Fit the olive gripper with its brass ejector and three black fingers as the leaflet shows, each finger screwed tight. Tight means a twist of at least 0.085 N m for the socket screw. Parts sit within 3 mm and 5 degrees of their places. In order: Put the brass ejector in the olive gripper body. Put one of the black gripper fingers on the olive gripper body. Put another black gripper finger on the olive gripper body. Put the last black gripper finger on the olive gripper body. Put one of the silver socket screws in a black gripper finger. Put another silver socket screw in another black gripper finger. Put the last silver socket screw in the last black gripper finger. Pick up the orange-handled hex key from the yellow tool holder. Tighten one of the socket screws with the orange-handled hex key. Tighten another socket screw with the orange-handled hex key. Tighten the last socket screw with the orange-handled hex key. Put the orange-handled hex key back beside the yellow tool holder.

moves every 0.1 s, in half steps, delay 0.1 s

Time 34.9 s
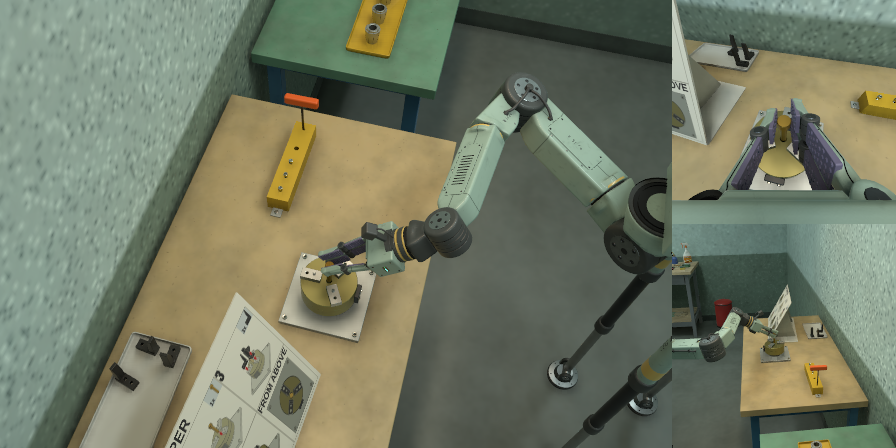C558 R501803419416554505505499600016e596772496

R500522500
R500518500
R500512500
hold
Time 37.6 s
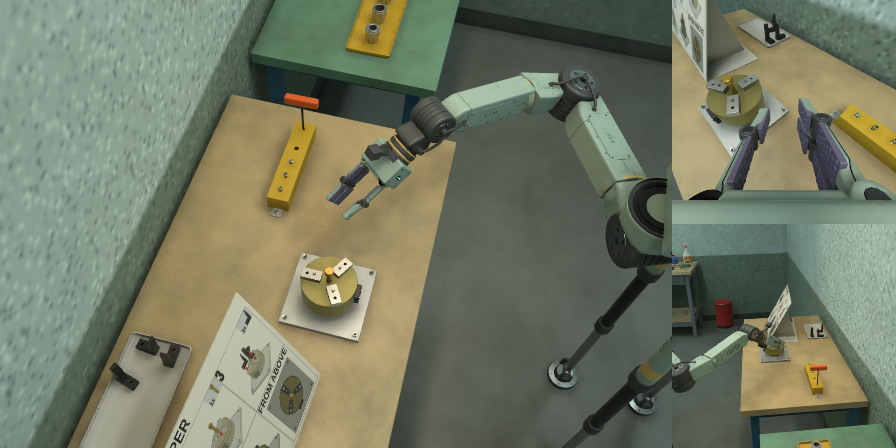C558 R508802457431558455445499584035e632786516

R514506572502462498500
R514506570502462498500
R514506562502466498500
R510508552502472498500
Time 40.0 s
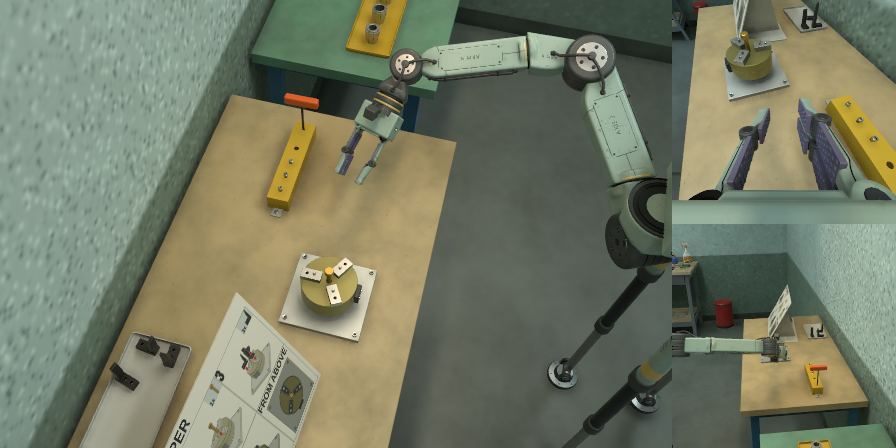C558 R513806478454558433417500556035e629756508

hold
hold
hold
hold
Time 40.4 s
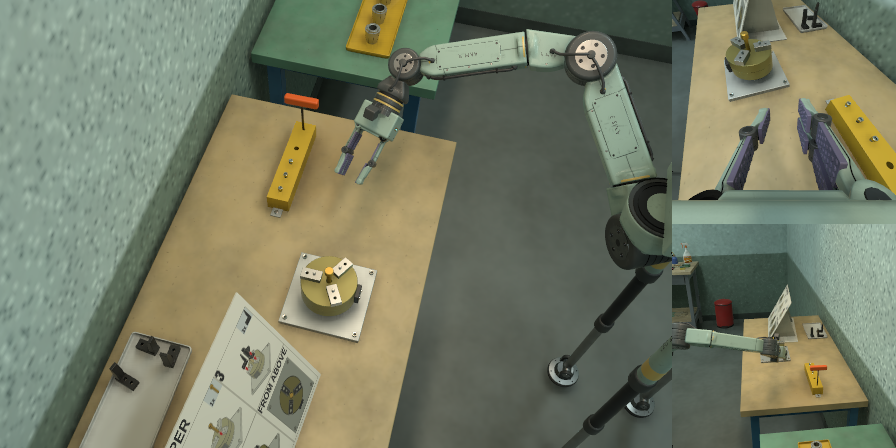C558 R513806478454558433417500556035e627748503

hold
B502502500
B507506500
B513513500
B519519500
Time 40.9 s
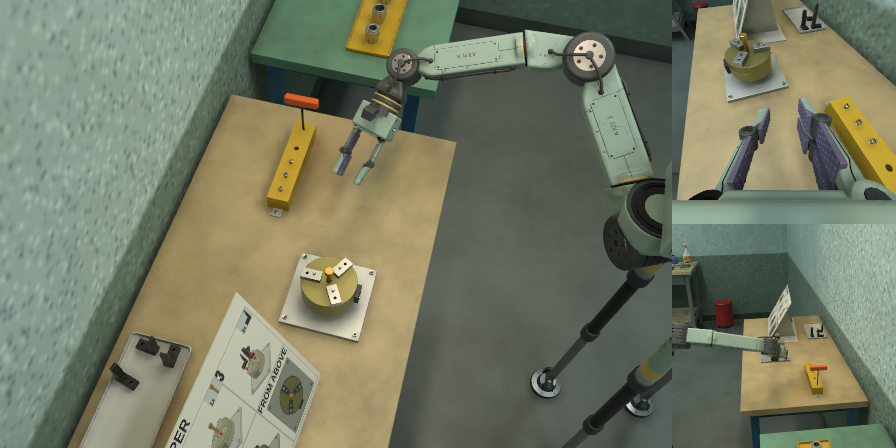C558 R511806477454558433417500556035e626748503

B525524500
B530529500
B535534500
B538536500
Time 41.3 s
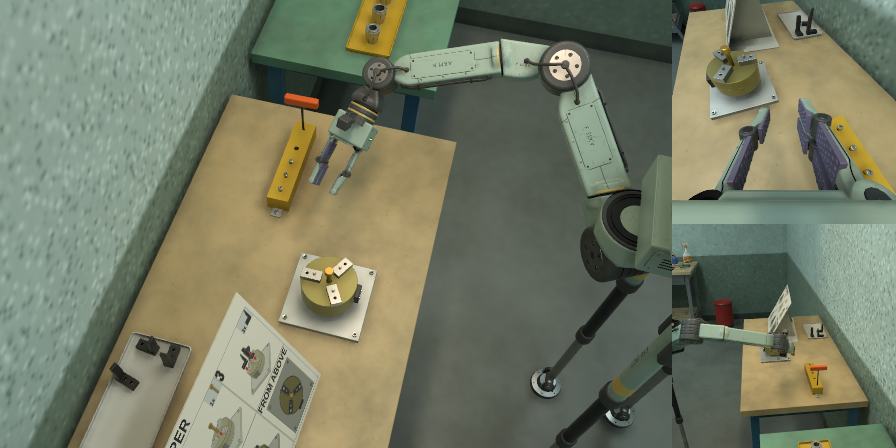C558 R497806470454558433417500556035e613748496

B540538500
B542541500
B543542500
B544543500
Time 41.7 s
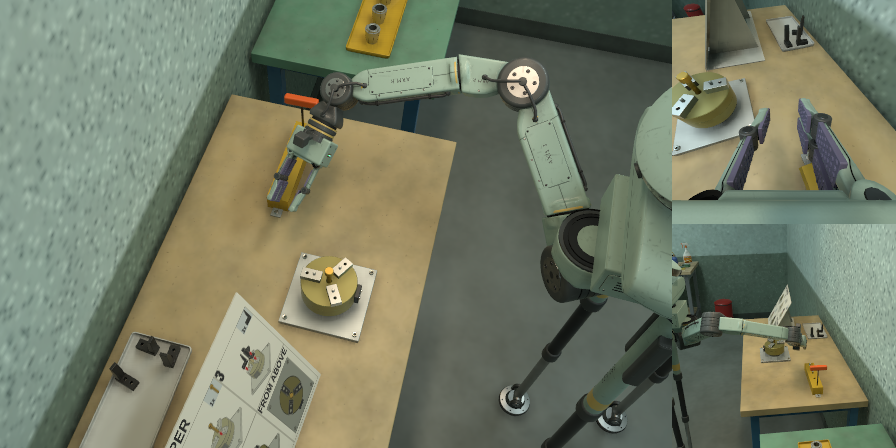C558 R472806458454559433417500556035e586748483

B543542500
B540539500
B538536500
B534533500
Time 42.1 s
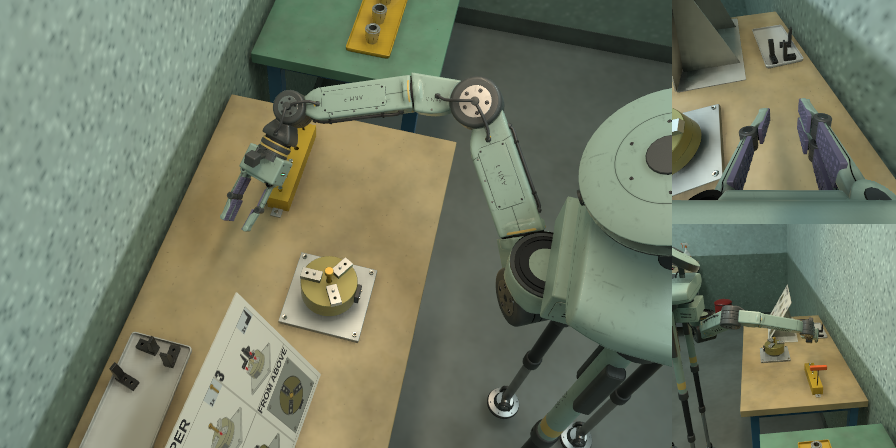C558 R452806448454559433417500556035e569748474

B530529500
B525524500
B520519500
B514513500
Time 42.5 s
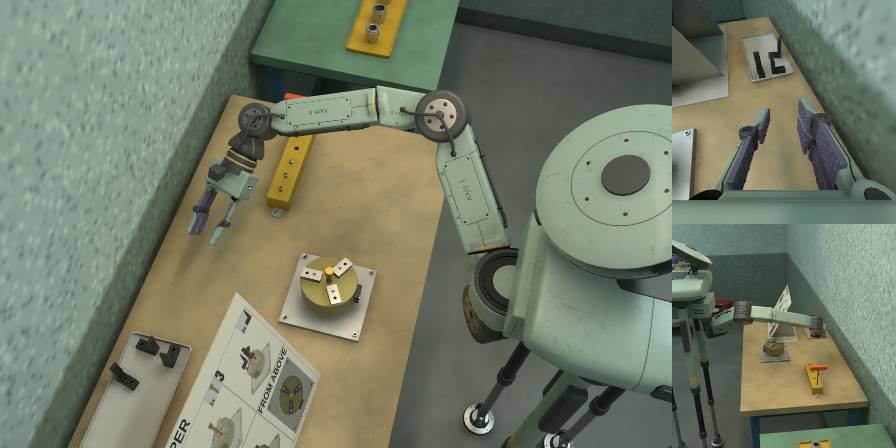C558 R437806440454559433417500556035e552748466

B507507500
hold
R502498502
hold
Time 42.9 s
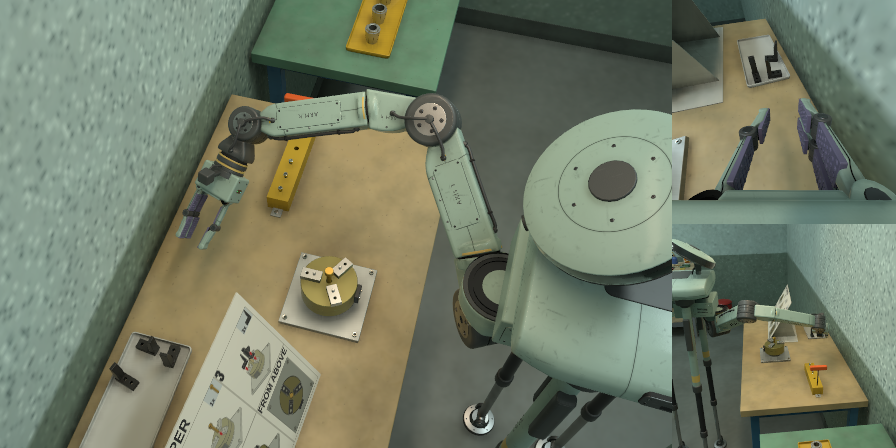C558 R433806438454559433417500556035e547748463

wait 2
E499501
E484510
E456525
E425543
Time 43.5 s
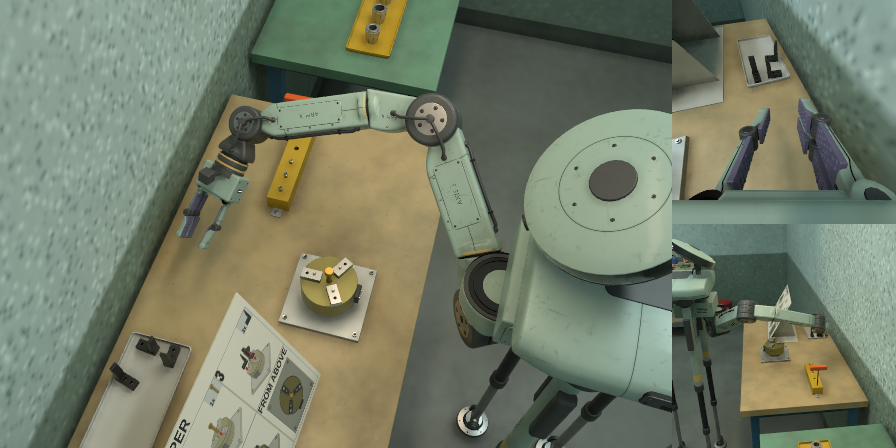C558 R433806438454558433417500556035e548748463

E406553
E407553
E429540
hold
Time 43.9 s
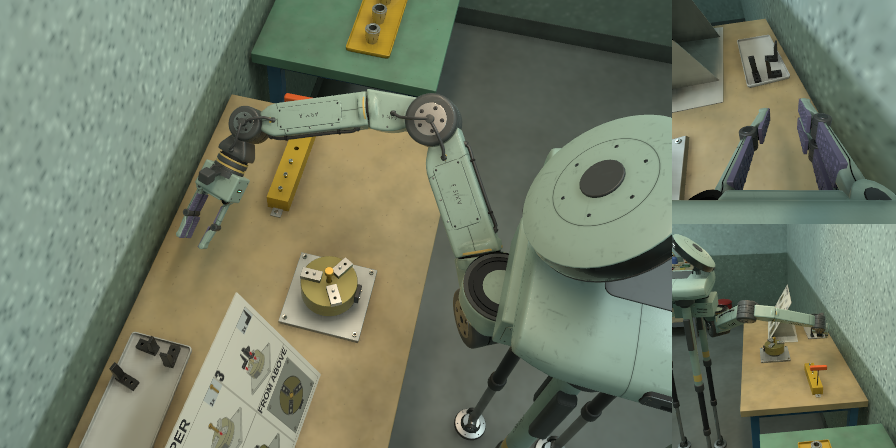C558 R433806438454558433417500556035e548748463

hold
hold
hold
hold
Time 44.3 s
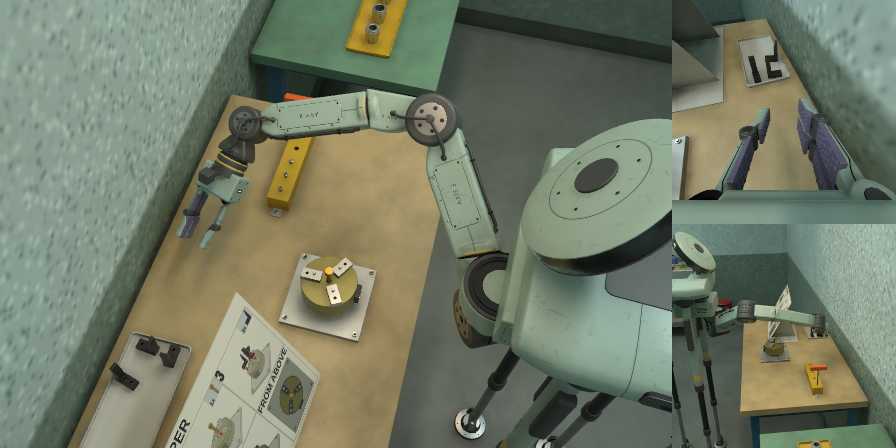C558 R433806438454558433417500556035e548748463

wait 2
R502500492502494499500
R506500481506488499500e493502499
R509502463512480498500e487504498
R512504450515472499500e480508497
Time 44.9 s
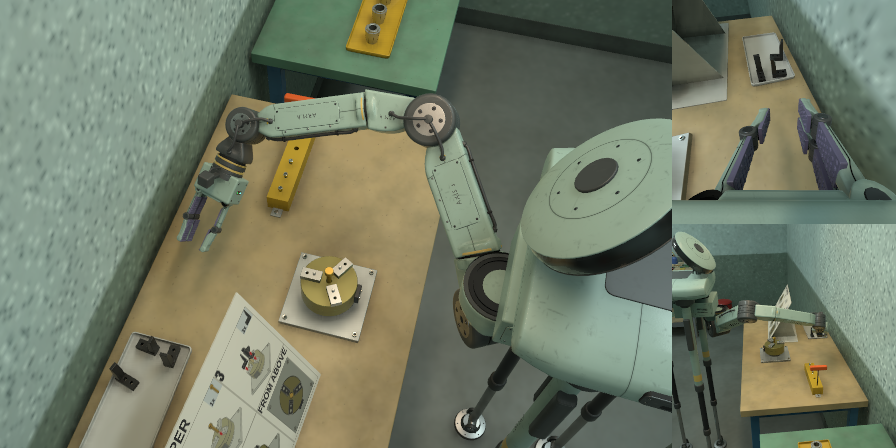C558 R434806436459561432414499551035e547749463

R512506443517468498500e473512497
R511506446519468497500e471516498
R509504442519466497500e466520496
R509504445520466498500e460522494
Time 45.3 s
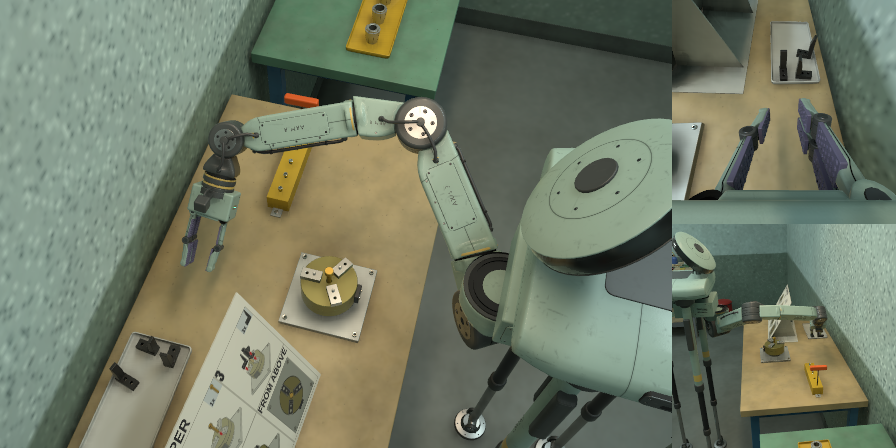C558 R437807424476570433404495529035e542751463

R504504445520466498500e458524491
R501506444521466500500e453528489
R497506449519468501500e451528486
R495504450519466501500e446528481
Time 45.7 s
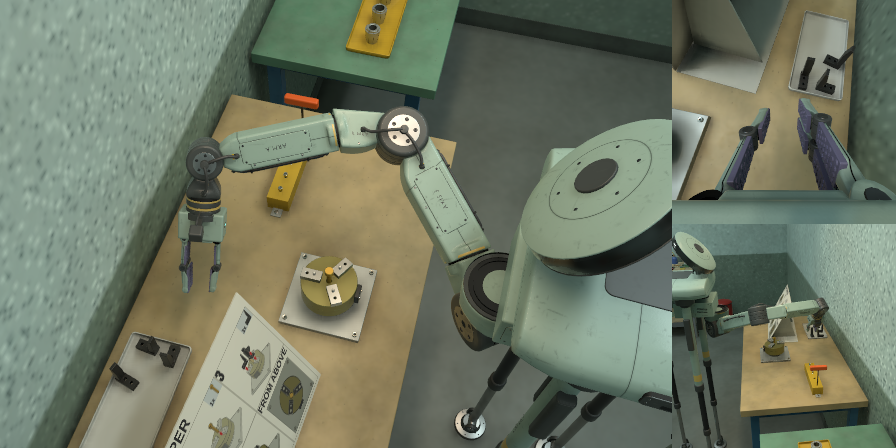C558 R437808412492580441400493504035e533756461

R493506449519466501500e444522473
R487506448520468503500e443508463
R483506452521468505500e444510460
R479502452522468506500e441508455
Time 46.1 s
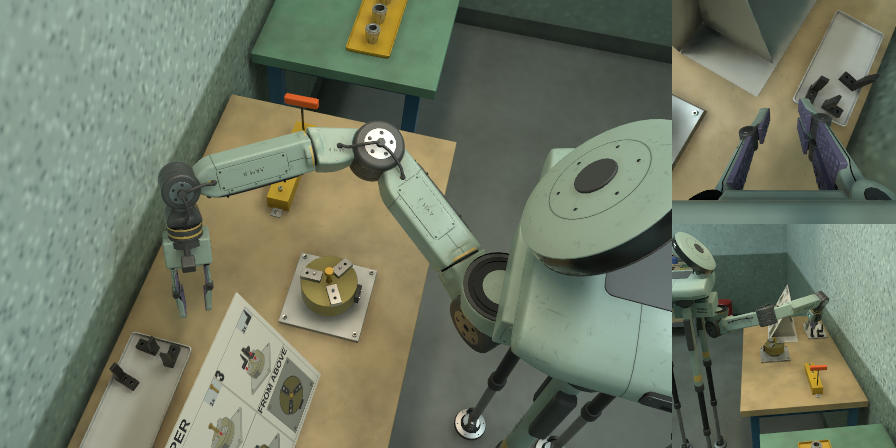C558 R435810401504588452403493479035e521761456

R475504454522468506500
R469506456520468507500
R462506459521468509500
R457504462520468512500
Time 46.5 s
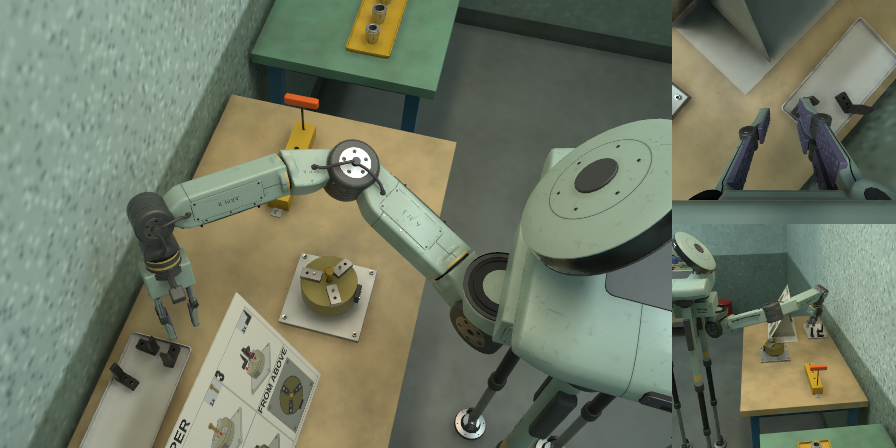C558 R429811392510594468411493455035e509761445

R450504463521470514500
R445504466519470514500
R442504465519470514500
R442504468520470516500
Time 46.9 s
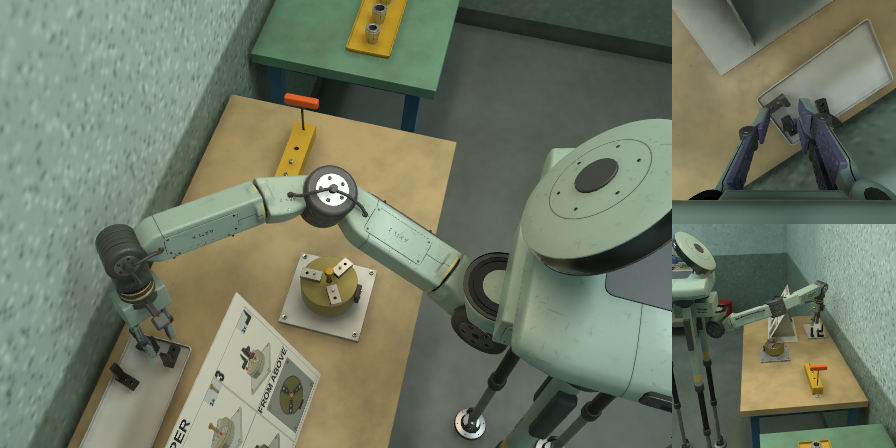C558 R418811384506598484425494434035e499761430

R442504468520470516500
R442504468519470517500
R444506469518472515500
R453508476516476512500
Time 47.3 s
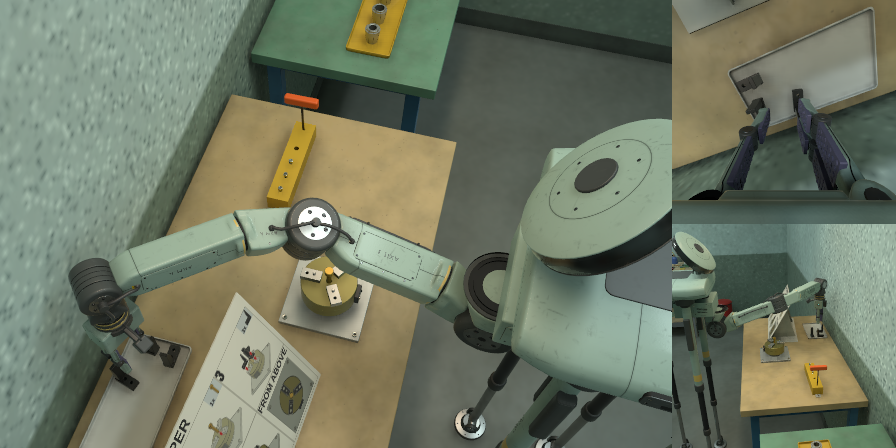C558 R406812378498600498442497419035e491762414

R471514484509486509500
R485518494503494505500
R496514500502498504500
R497508499
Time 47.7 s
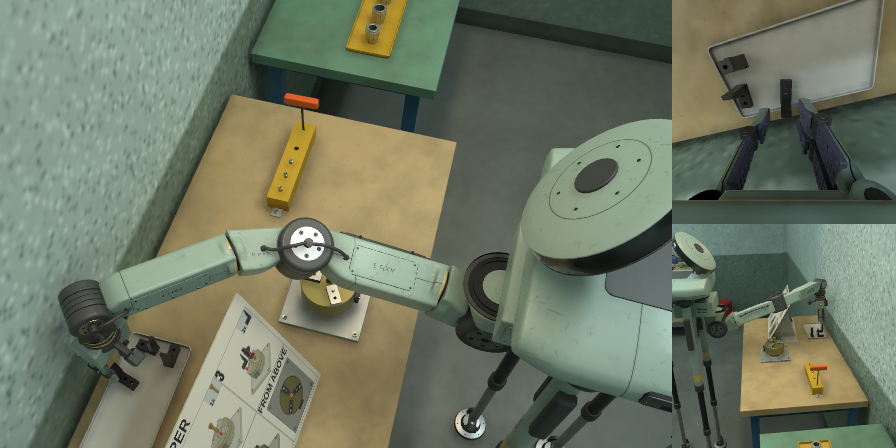C558 R400815375493600504450500414035e488764405

hold
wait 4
R500502500
hold
hold
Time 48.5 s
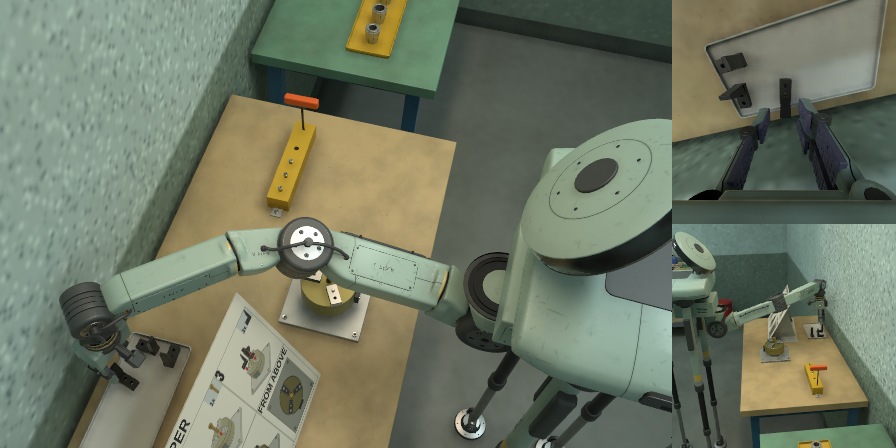C558 R400816375492600504450500414035e488764406

hold
Re504490498
Re507476492
Re508470486
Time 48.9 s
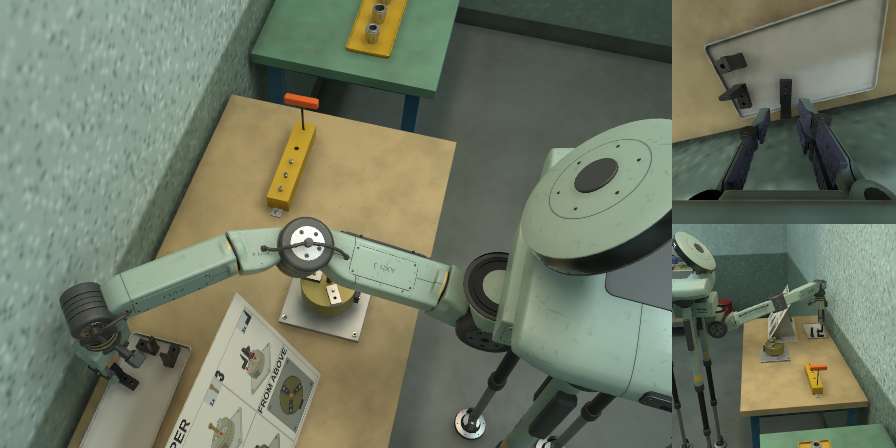C558 R400816375493600504450500414035e488764406

Re509470484
Re509472484
Re508474482
Re509474479
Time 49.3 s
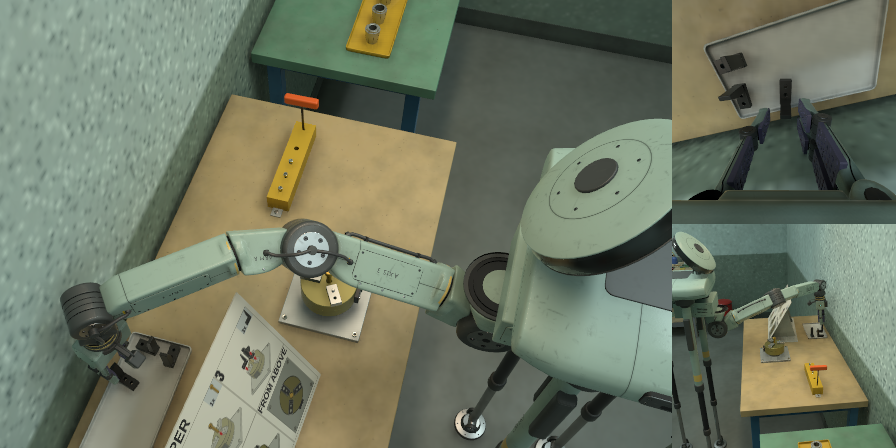C558 R400816375492600505450500414035e490757402

Re508476477
Re508478477
hold
hold
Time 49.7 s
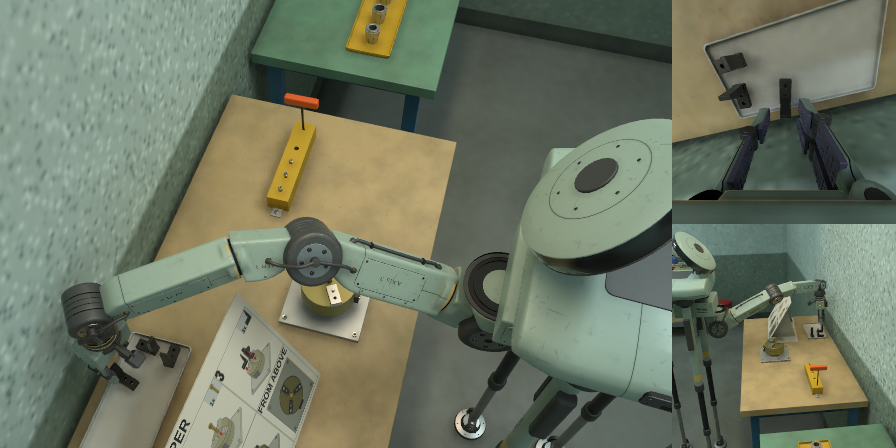C558 R400816375492600504450500414035e491752397

hold
R500510500500500500490
R500520500
R499530498501500502500
R497534499e496514514
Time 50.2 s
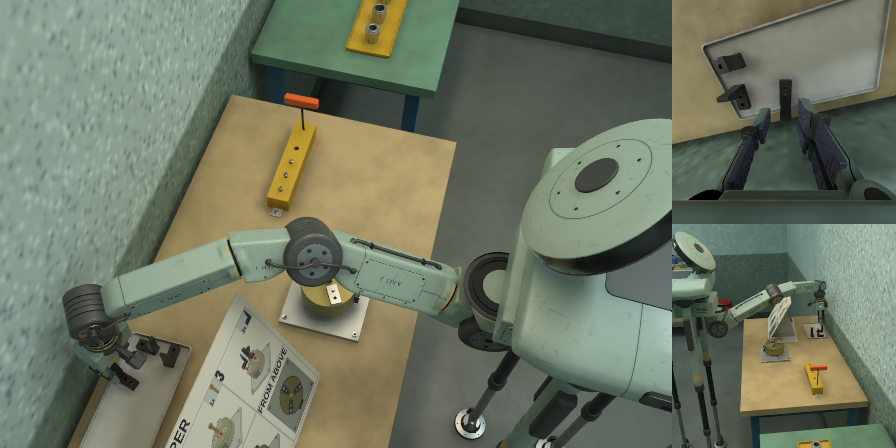C558 R400818375492600504450500414032e491752397

R499530498e495518516
R497522499e498516513
R499510498501498502500e498508508
Re499506510
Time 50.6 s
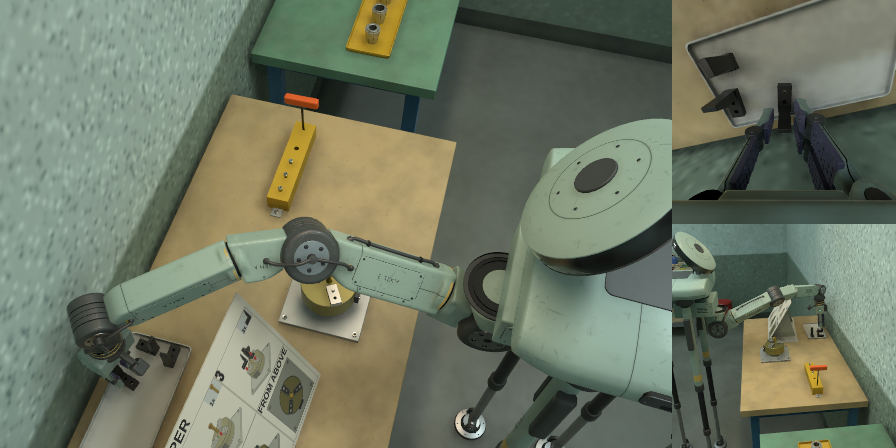C558 R400824374492600505450500414025e490755400

R500500500500500500500
hold
hold
R500500500500500500482
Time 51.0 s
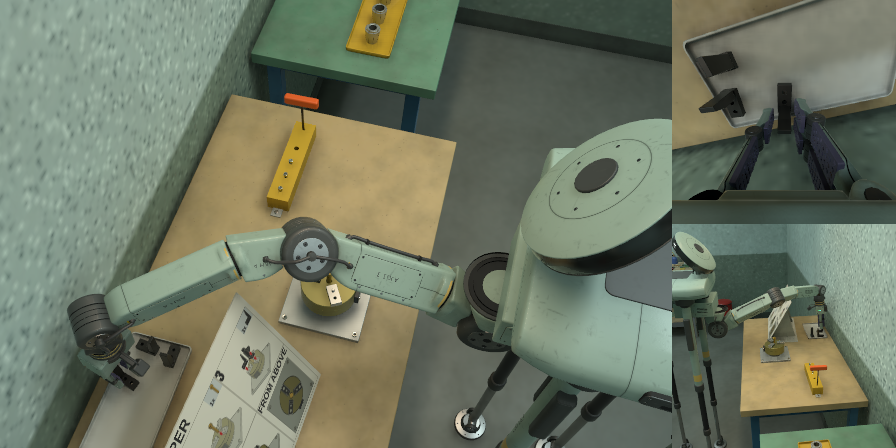C558 R400825374491599505450500413025e490757401

hold
hold
hold
hold
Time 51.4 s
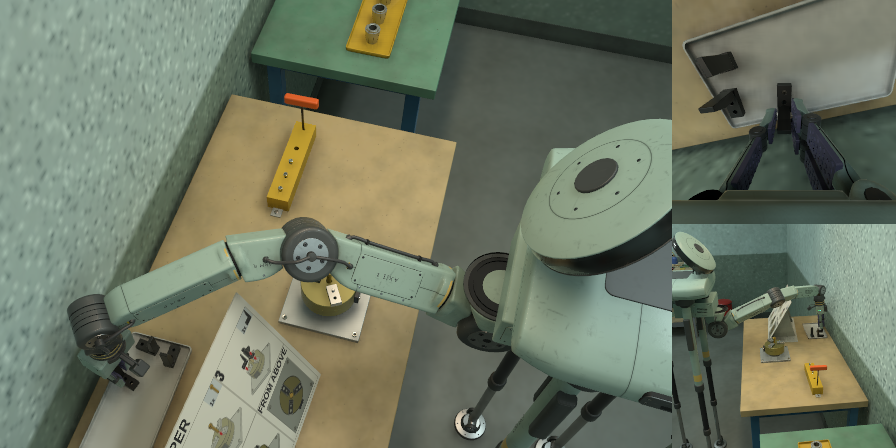C558 R400825374491599505450500413016e490757401

hold
hold
hold
R500484500
R500466500e502498504
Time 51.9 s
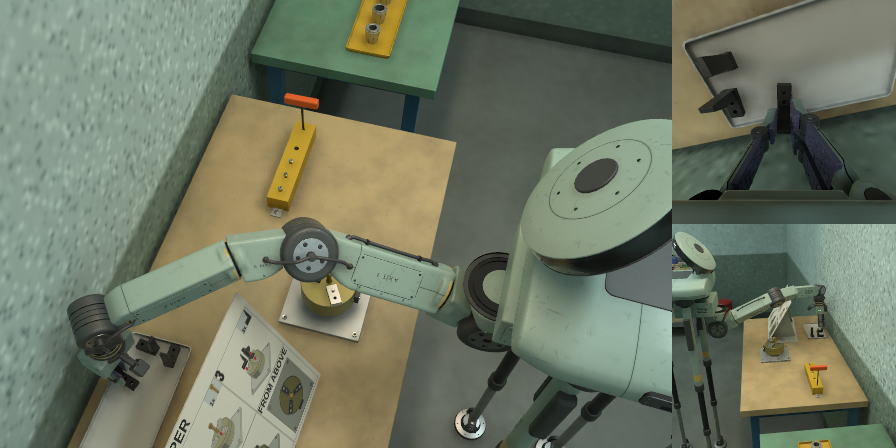C558 R400825374491599505450500413015e490757401

R501444502e502498508
R505434509499502498500e504500511
R514432526498506496500e508492527
R528438546497510495500e519490547
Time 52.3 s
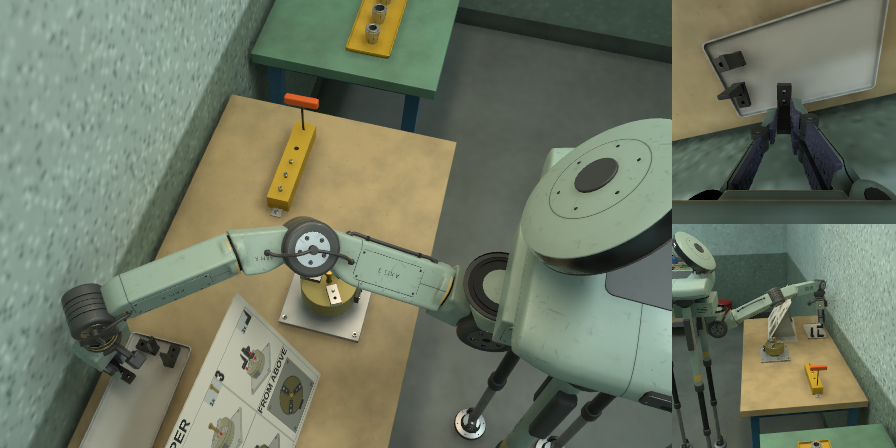C558 R400814375491600505450500414015e491756402

R541450566494514494500e524490573
R549466581493516492500e530498588
R553480588493518492500e536498590
R556488590492520490500e539504588
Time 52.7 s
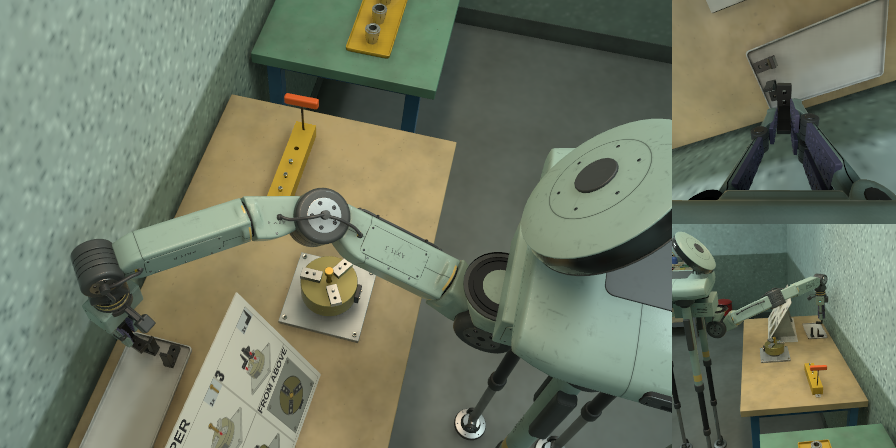C558 R408803388495600502442499419015e496754417

R560490588492520490500e543502583
R563490586495520491500e550496580
R572490577496522493500e559502582
R581490565496522493500e566500578
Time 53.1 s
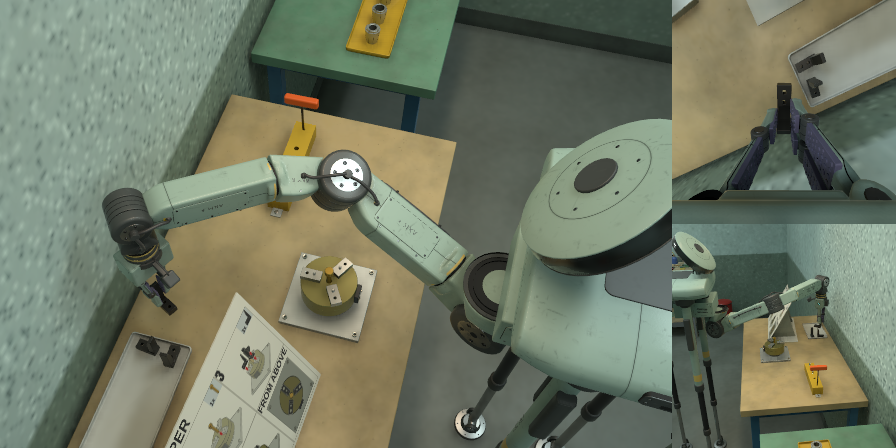C558 R421801407500600498430499428015e506753436

R592492555497522495500e572502577
R596490541500522496500e577502570
R604490527501522497500
R605490513503520496500e582496553
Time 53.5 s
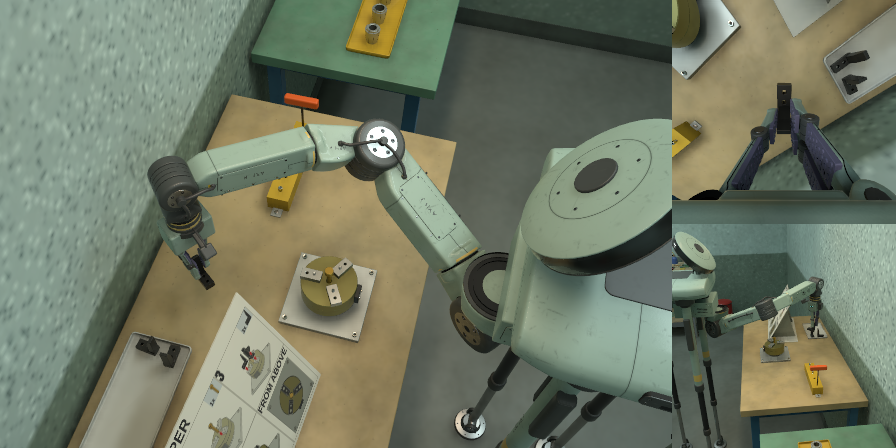C558 R440798419502600496419499441015e522753452

R608490502504520498500e579502548
R608490493504520500500e580496538
R606492485507518501500e576488527
R606492481507516501500e565506528
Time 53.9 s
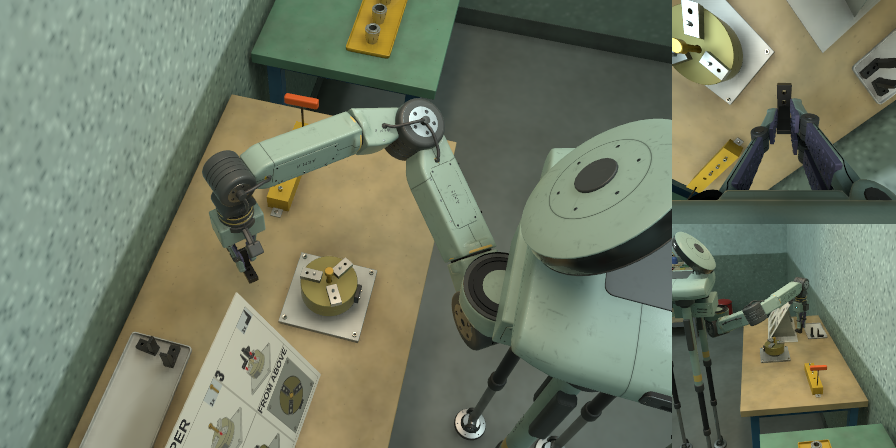C558 R462796420500600499411500454015e540752463

R607492478507516501500e564508524
R605494479504518500500e569494514
R604494477504518500500
R596498479505514502500
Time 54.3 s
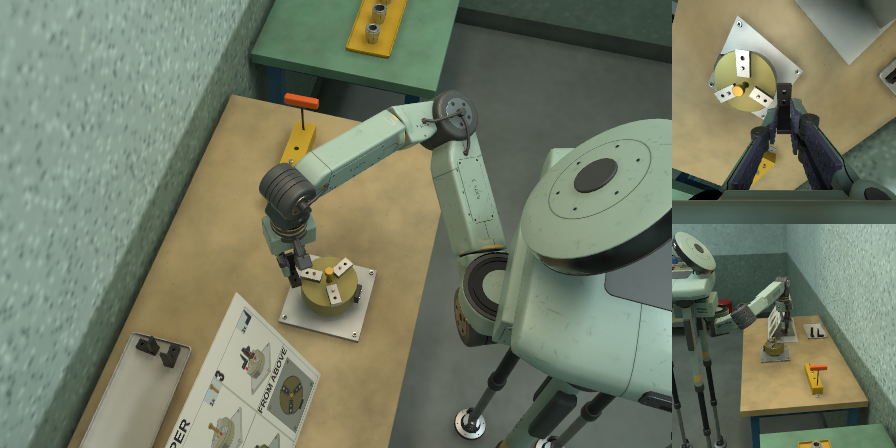C558 R484794416498600505406500465015e556752467

R575514484504512500500
R555530488504508498500
R529534491501504497500
R511528496499502498500
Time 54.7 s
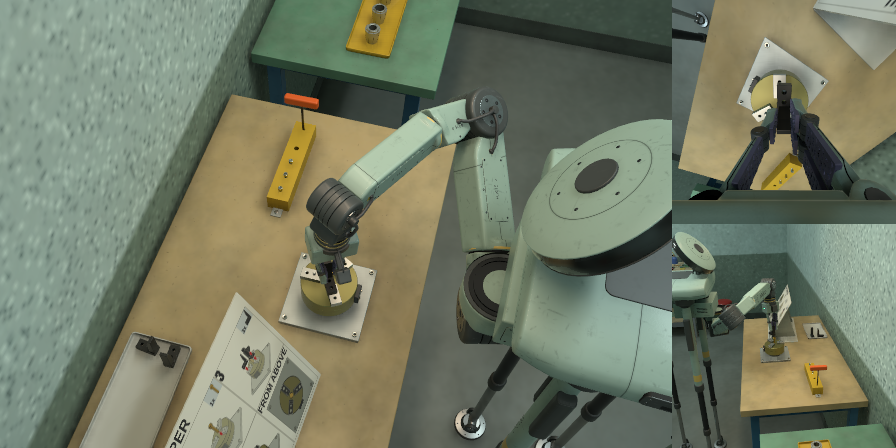C558 R502798413497599510403500474015e568751468

R502516499
hold
hold
hold
